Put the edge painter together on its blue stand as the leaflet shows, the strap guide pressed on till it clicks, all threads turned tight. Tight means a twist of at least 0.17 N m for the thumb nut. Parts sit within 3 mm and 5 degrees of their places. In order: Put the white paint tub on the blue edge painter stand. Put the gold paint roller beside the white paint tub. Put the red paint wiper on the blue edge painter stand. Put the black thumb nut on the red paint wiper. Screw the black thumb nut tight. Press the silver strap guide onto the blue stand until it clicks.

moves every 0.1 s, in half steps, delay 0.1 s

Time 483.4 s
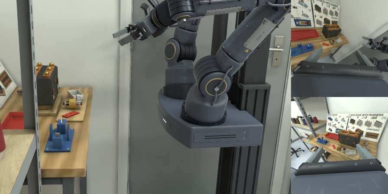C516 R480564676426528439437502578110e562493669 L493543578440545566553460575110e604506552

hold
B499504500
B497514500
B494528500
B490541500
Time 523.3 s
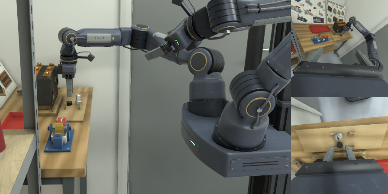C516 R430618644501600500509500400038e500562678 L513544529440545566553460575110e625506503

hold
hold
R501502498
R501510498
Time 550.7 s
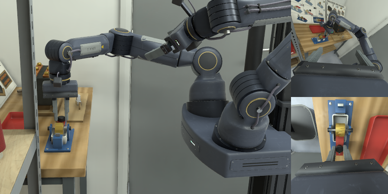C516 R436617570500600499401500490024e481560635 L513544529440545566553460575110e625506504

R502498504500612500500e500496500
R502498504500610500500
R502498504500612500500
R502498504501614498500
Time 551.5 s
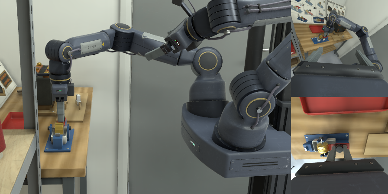C516 R436617571500600499496501600024e482556635 L513544529440545566553460575110e625507504

R502498504501612498500
R502498504501614498500
R502498504500614500500e500492496
R502498504502612501500
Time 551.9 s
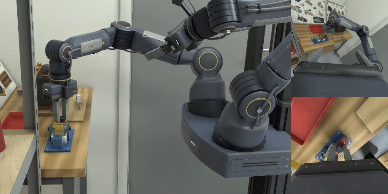C516 R436617571500600499577501564024e482553634 L513544529440545566553460575110e625507504

R501498503501610498500
R501498503501608498510
R501498503500596500508
R501498503500576500500
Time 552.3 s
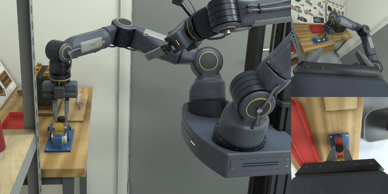C516 R436617571500600500600500499024e483551633 L514544529440545566553460575110e625507504

R501498503502522501500e499502497
R501498503502466501500
R501498503500424500500
R501498503500400500500
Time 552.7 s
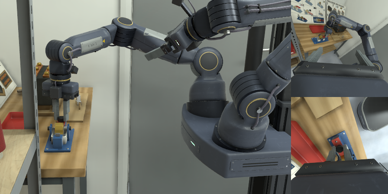C516 R436617571500600500598500480024e483551633 L513544529440545566553460575110e625507504

R501498503500390500500
R503498499500388500500
R503498499500386500500
R503498499500386500500e495518501
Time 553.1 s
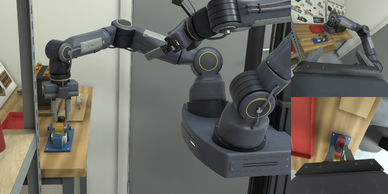C516 R436617571500600500586500552032e483553634 L513544529440545566553460575110e625507504

R502498501500388500500
R502498501500388500500
R502498501499390502500
R503500499499390502500
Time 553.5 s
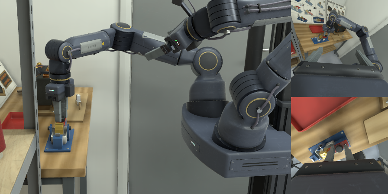C516 R436617571500600500510500599032e482556635 L513544529440545566553460575110e625507504

R503500499500388500500
R500498500500390500500e495516497
R500498500500390500500
R502498501500388500500
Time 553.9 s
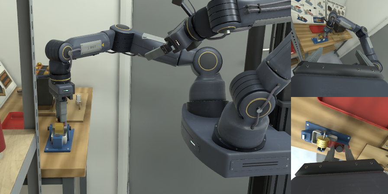C516 R436617571500600500443500582032e481558635 L513544529440545566553460575110e625506504

R503498502500390500500
R503498502500388500500
R502498501500390500500
R502498501500388500500e497514498
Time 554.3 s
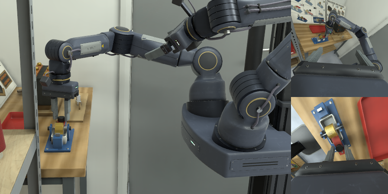C516 R436617571500600500401500514032e481559635 L513544529440545566553460575110e625506503

R502498501500390500500
R502500501500388500500
R502498501500390500500
R502498501500390500500
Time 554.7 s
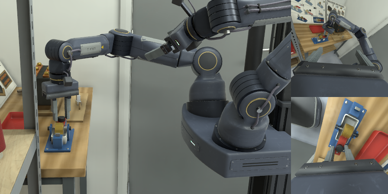C516 R436617571500600500429500430032e481561635 L513544529440545566553460575110e625507504

R502498501500388500500
R502500501500386500500e499512502
R502500501500388500500
R502498501500390500485
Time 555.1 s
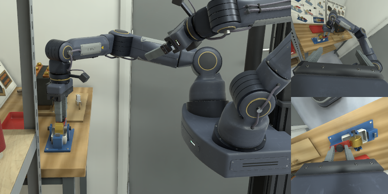C516 R436617571500600500491500400032e481562635 L513544529440545566553460575110e625506504

R502496501500404500500
R502498501500418500500
R502498501500452500500
hold
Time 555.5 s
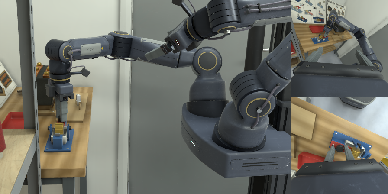C516 R436617571500600500562500422026e480563635 L513544529440545566553460575110e625506503

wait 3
R501498503500500500490
hold
hold
R501498503502524501500
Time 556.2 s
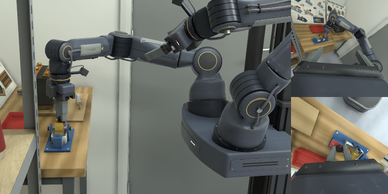C516 R436617571500600500565500424024e480563635 L513544529440545566553460575110e625506503

R501498503502552501500
R501498503500580500500e500502500
R501498503500600500500
R501498503500608500500
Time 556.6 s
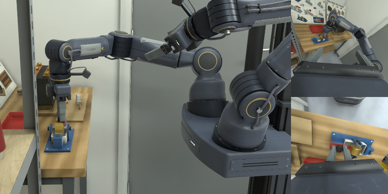C516 R436617571501600500528500404024e480563635 L513544529440545566553460575110e625507503

R501498503500610500500
R501498503502608501500e502496501
R501498503502610501500
R501498503500610500500
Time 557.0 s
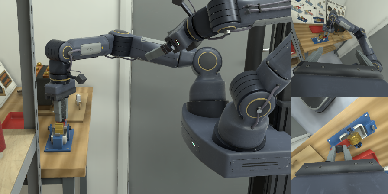C516 R436617570500600500442500418024e481562635 L513544529440545566553460575110e625506504

R501498503500610500500
R501498503500608500500
R501498503502610501500e502498501
R501498503502610501500
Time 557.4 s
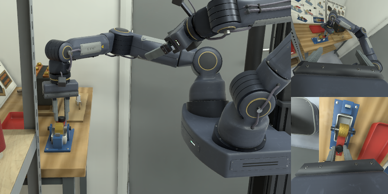C516 R436617570500600500401500484024e481560635 L513544529440545566553460575110e625506503

R502498504500610500500
R502498504500608500500
R502498504500608500500
R502498504500608500500
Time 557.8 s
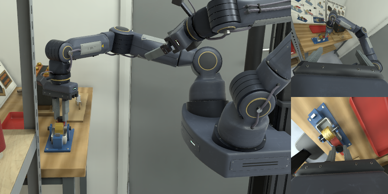C516 R436617570500600499414500551024e481559635 L513544529440545566553460575110e625506503

R502498504501610498500e501496498
R502498504501608498500
R502498504500608500500
R502498504500608500500
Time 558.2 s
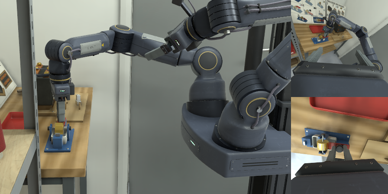C516 R436617571500600500476500597024e481557635 L513544529440545566553460575110e625506503

R502498504500610500500
R501498503500608500500
R502498504501610498500e502494497
R502498504501598498500
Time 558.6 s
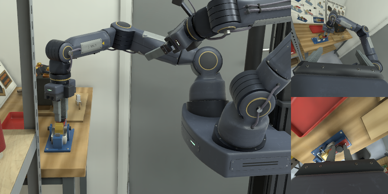C516 R436617571500600500552501586025e482555635 L513544529440545566553460575110e625506503

R502498504500580500500
R502498501500548500500
hold
R502498501
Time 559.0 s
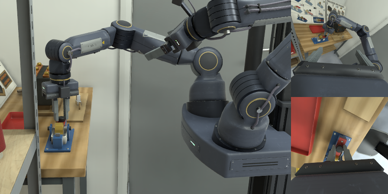C516 R436617571500600500585500553024e482553634 L513544529440545566553460575110e625507504

hold
hold
R502498501502526501500
R502498501502554501500
R502498501500582500500
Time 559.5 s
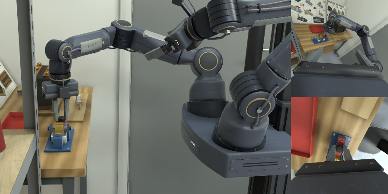C516 R436617571500600501591500542025e482553634 L513544529440545566553460575110e625507504

R503498499498600499500
R502498501499596502500e501494498
R502498501499582502500
R501498503500550500500
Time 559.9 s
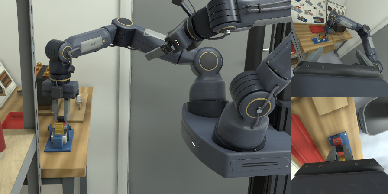C516 R436617571500600500598500479024e483551633 L513544529440545566553460575110e625507504

R502498501500520500500
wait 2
R502498501500502500510
R502498501500502500509
hold
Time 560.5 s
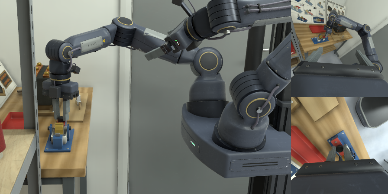C516 R436617571500600500594500465024e483550633 L513544529440545566553460575110e625507504

hold
hold
hold
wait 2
R501484503499498502500
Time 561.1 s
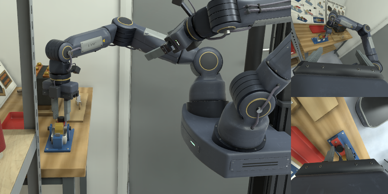C516 R436617571500600500593500464033e483550633 L513544529440545566553460575110e625507504

R502468508499492502508
R504452521499482506500
R504446535497470510500
R504462551495454516500
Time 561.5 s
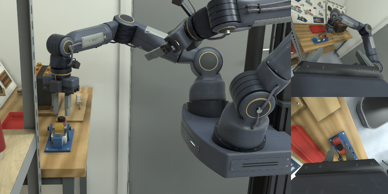C516 R436611573498600500595502470033e485547636 L513544529440545566553460575110e625507504

R506488569496440523500
R507504581499428529500e542490609
R509506590502422532500e552496615
R508506591506420534500e561498611
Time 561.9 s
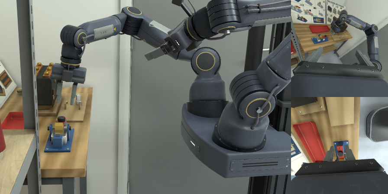C516 R437607586484598493598517511041e492542654 L513544529440545566553460575110e625507503

R508506591509420536500e570500605
R510506592514422539500e578502600
R509506594518424541500
R508504591521426543500
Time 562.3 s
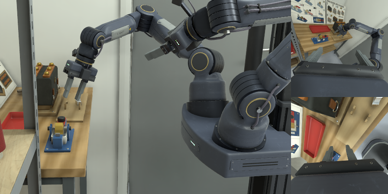C516 R439609606465592484568537563041e506542676 L513544529440545566553460575110e625507503

R508506591524428545500
R509504590529430545500e595522571
R509504590532434547500e595530564
R509504587532440547500e592532553
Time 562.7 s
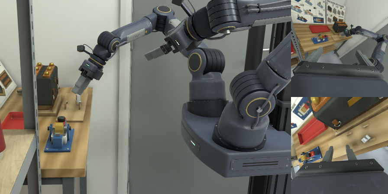C516 R440610625447581476513536592041e526545693 L513544529440545566553460575110e625506503

R509504582533444546500e588532544
R509506566531456537500e569534532
R506510548523470528500
R503518530515480518500
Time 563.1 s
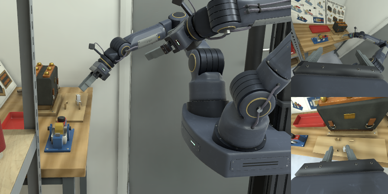C516 R442611642434568470468510594041e544551702 L514544530440545566553460575110e625506503

R501520517508490510500
R501514505504496505500
hold
hold
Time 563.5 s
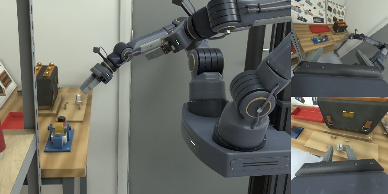C516 R442615646431564468458500591041e548556704 L513544529440545566553460575110e625506503

R502498501500500500500
hold
hold
hold
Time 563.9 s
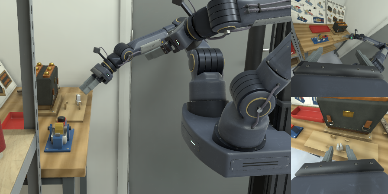C516 R442615647430564468458500591041e548556704 L514544529440545566553460575110e625506503

R501500498
hold
R498504496
R494510494
R488522493
R483532490
